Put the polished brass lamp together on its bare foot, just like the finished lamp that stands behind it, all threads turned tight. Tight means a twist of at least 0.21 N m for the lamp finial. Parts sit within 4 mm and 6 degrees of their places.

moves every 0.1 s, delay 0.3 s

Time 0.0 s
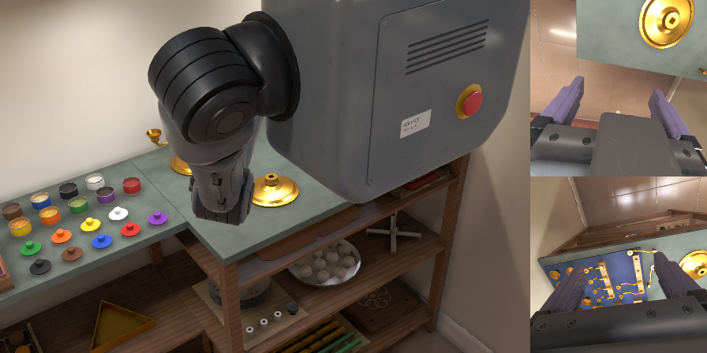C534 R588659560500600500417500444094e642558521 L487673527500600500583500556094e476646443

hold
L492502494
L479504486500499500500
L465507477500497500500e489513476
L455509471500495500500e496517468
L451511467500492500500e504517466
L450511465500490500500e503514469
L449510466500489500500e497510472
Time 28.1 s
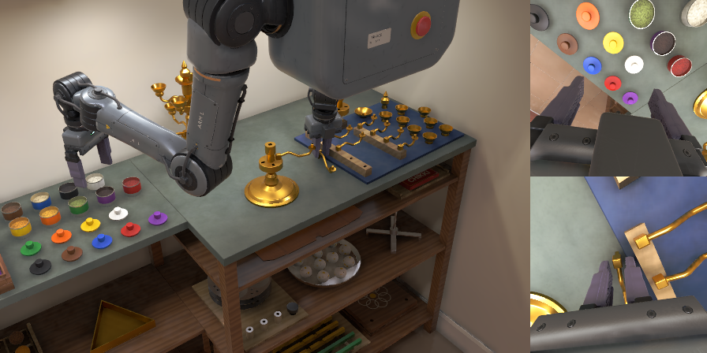C534 R532727603496599514595500531021e595615610 L390693533500600500536500593094e462657482

R500500500
hold
hold
hold
hold
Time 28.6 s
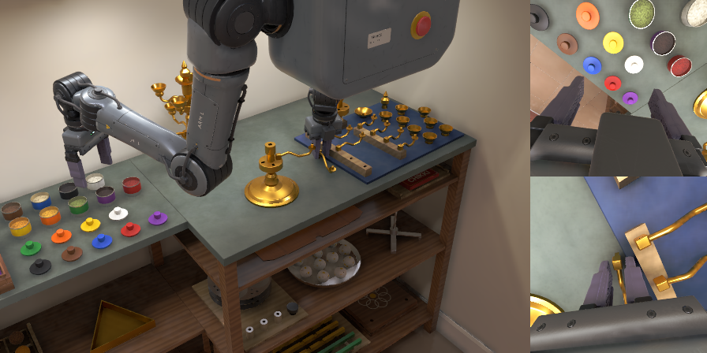C534 R532728602495599515595500531021e595615610 L390693533500600500536500593094e462657482

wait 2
R496489500
R489478499499502500500e494490506
R474473499498509501500
R459474498498517502500
R450477496497526502500
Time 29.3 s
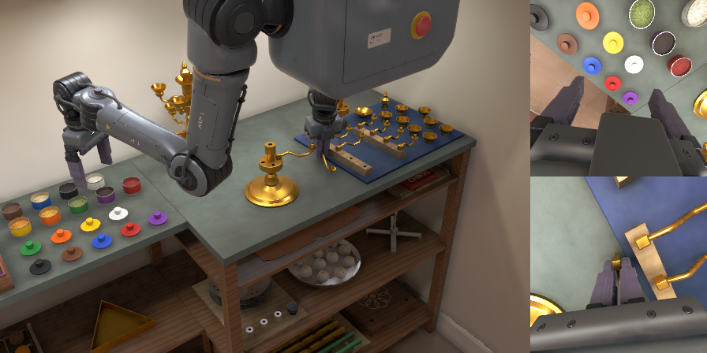C534 R532726602495599515595500531011e595614611 L390693533500600500536500593094e462657482

R448479494495533502500
R450480490495535502500
R454481484496535502500e454500494
R458480474496536502500e452487497
R463478466496537502500e452478498
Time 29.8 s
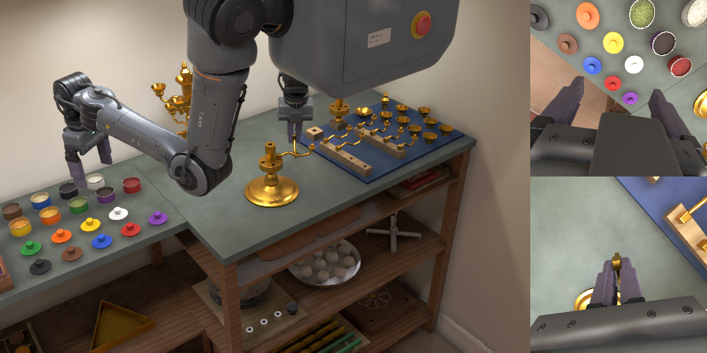C534 R510713601497599511600504494011e578615611 L390693533500600500536500593094e462657482

R473478460496537501500e459477497
R482480455496536500500e464478495
R489483451496535500500e466481492
R494486449497532500500e469484490
R499495454497523499500e474487490
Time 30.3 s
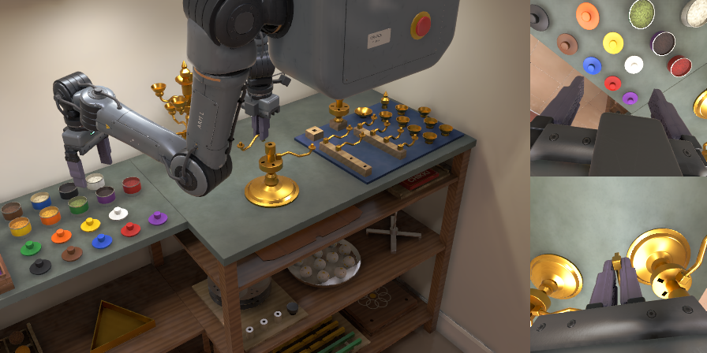C534 R489701586499600505573504432011e553608609 L390693533500600500536500593094e462657482

R503504463498514499500e478490490
R506511479e487494494
R507514491e497500498
R504510498e502503500
R501504500e502503500
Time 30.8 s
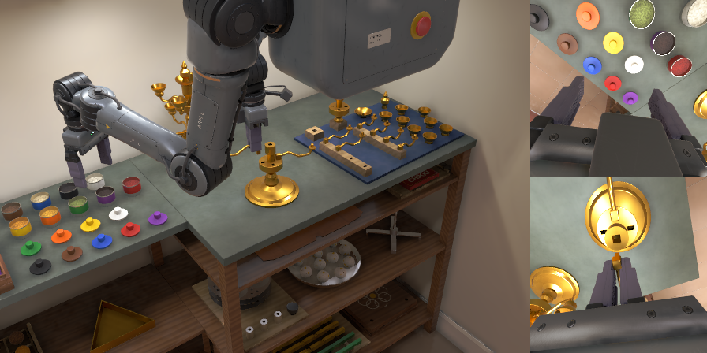C534 R486697561501600500532500405011e537600604 L390693533500600500536500593094e462657482

R500500501500501500500e501500501
hold
hold
hold
R500500502
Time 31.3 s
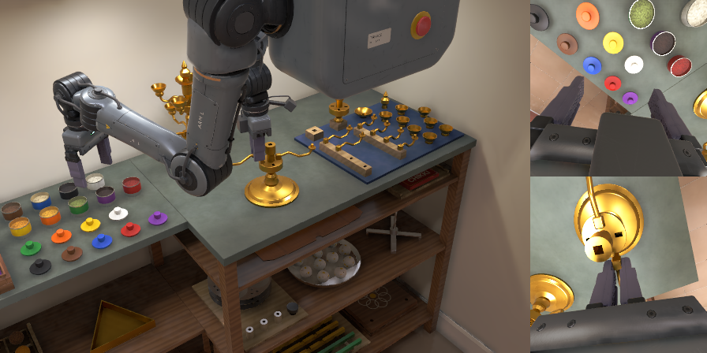C534 R488701558501600500530500405011e536601603 L390693533500600500536500593094e462657482

R500500504
R501500505
R501500505
R500501505
R500501505
R500502504
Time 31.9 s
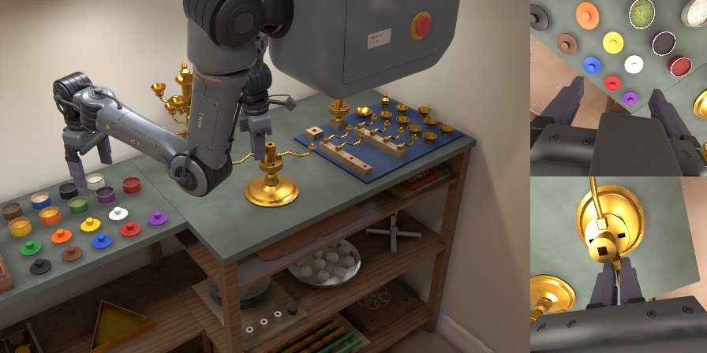C534 R488701560501600500530500405011e537600604 L390693533500600500536500593094e462657482

R500502503
R500503501
R500503500
R500502500
R500502500
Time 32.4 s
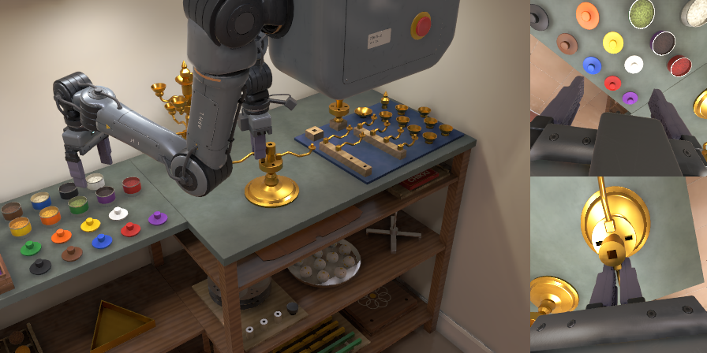C534 R488702562501600500530500405011e538600604 L390693533500600500536500593094e462657482

R500504500
R500505500
R500505500
R500505500
R500505500
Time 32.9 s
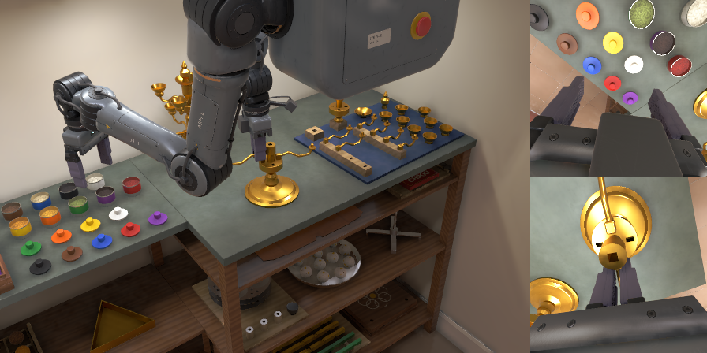C534 R489704562501600500530500405011e538601604 L390693533500600500536500593094e462657482

R500505500
hold
R500500500
hold
hold
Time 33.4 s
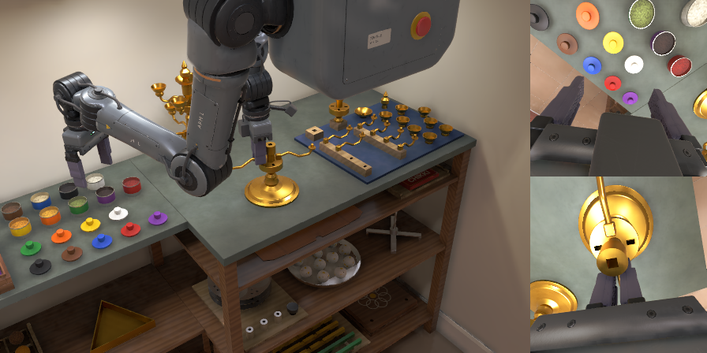C534 R489707562501600500530500405011e538603603 L390693533500600500536500593094e462657482

hold
hold
hold
R500500500500500500510
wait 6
R500494500
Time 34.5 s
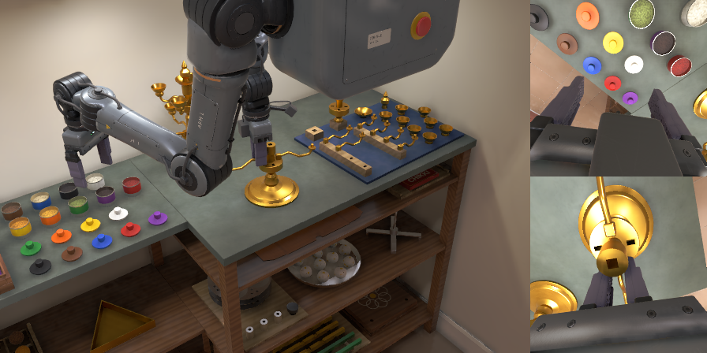C534 R489707562501600500530500405021e538603603 L390693533500600500536500593094e462657482

R499486499
R500473501500496500500
R501459502500490500506e500470510
R506455506500479500500e502461512
R511460509500468500500e509461514
R518472513499460500500e516469514
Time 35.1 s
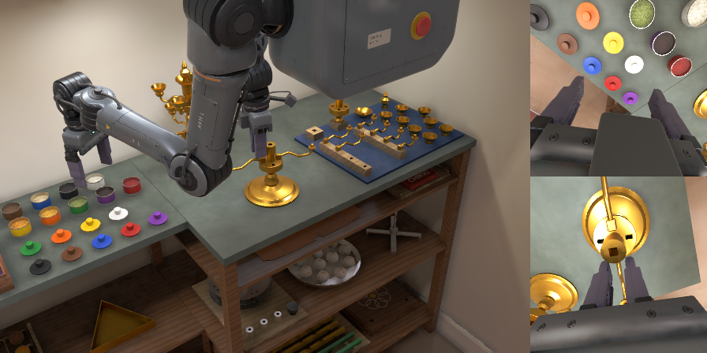C534 R489698562501600500535500406021e539600605 L390693533500600500536500593094e462657482

R524483516499456500500e523476515
R528494519499453500500e526482514
R530503521499450500500e529486513 Le500500500
R531509521499447501500e530490512 Le500500500
R531514521500446501500e529493511
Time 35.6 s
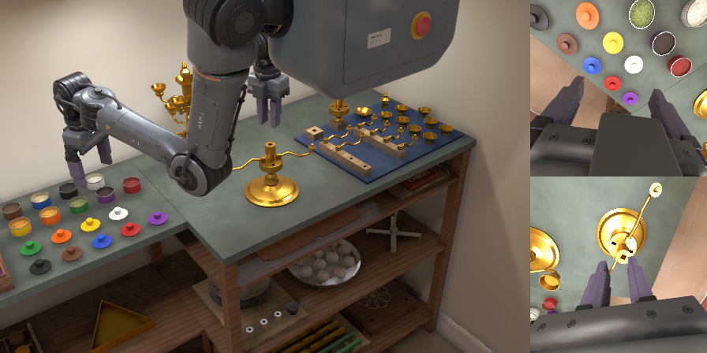C534 R498681569500600500586500450027e545581612 L390693533500600500536499593094e462657482

R530517521500447501500e527495509
R529519520500447501500e524496507
R529520520500446501500
R529520520500446501500
R528519520499446502500
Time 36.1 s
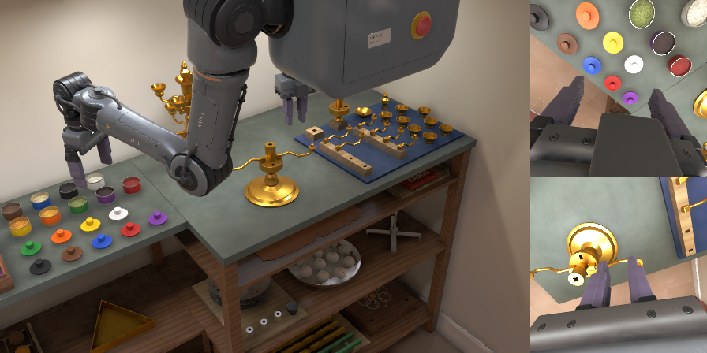C534 R514688580500600498589501545027e561576618 L390693533500600500536499593094e462657482

R528520520500446502500e517496503
R529521520500447502500
R529522520500446502500
R531525521500452501500e521508502
R533529522500461501500e531518501
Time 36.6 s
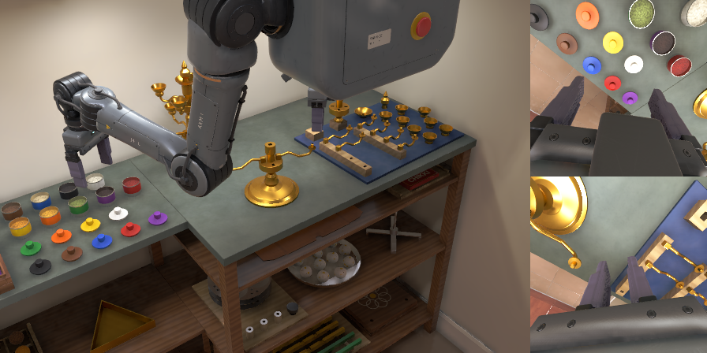C534 R530699591499600497508503600027e573575621 L390693533500600500536499593094e462657482

R528528518500474501500e532524499
R518523511500488501500e523521498
R508515506e513515498
R502506503
hold
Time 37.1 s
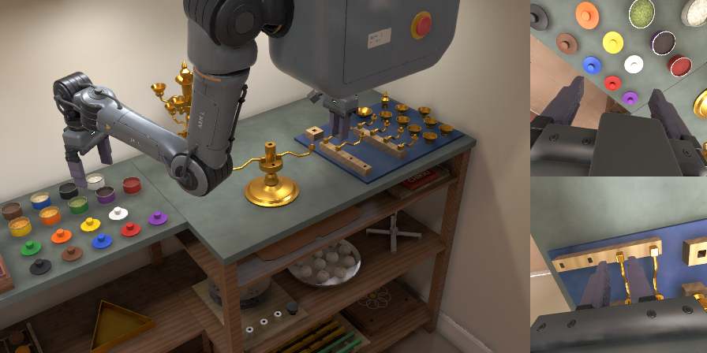C534 R546714602499600496442502581027e586581621 L390693533500600500536499593094e462657482

hold
R500501500
R499508500501500500500e502508499
R499514500e505518497
R499515499e505517497
R500513500e503514497
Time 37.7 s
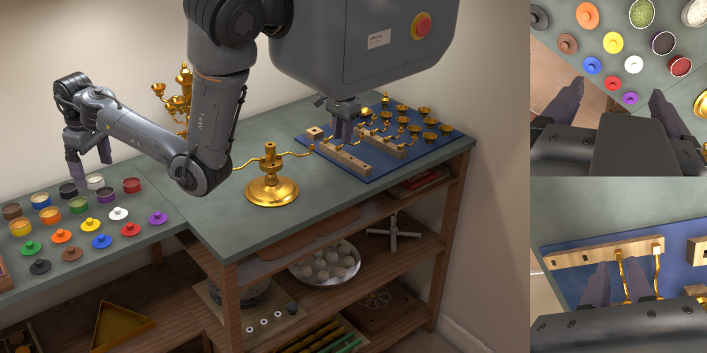C534 R548716603499600496441502581027e589585621 L390693533500600500536500593094e462657482

hold
R500502500
hold
R500500500500501500473
hold
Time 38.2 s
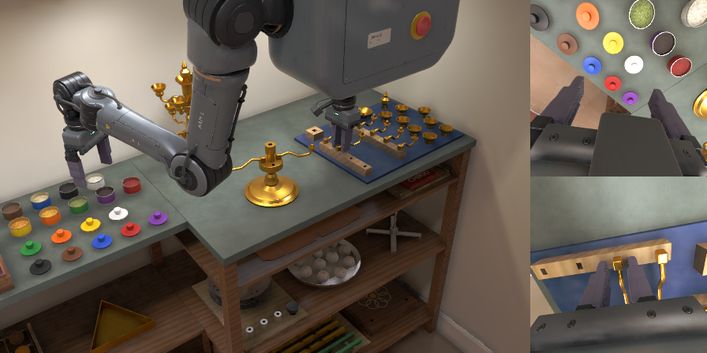C534 R547723603499600497441502581027e591593619 L390693533500600500536500593094e462657482

hold
hold
hold
hold
hold
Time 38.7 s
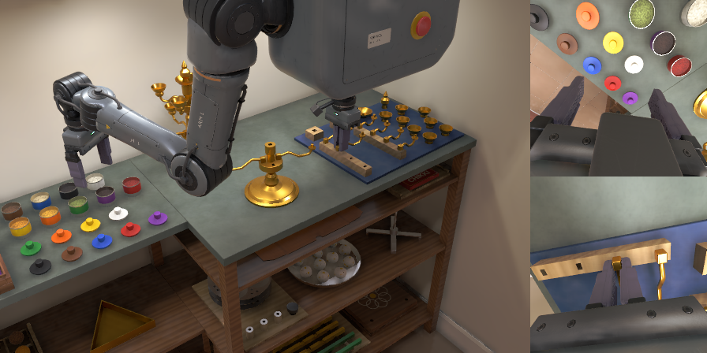C534 R547723603499600497442501581012e591593619 L390693533500600500536500593094e462657482

hold
R500488500e510496500
R500475500e521492499
R498464497500503500500e528492497
R495458495500508500500e528493496
R491459490500517499500e516493498
R486465484500526499500
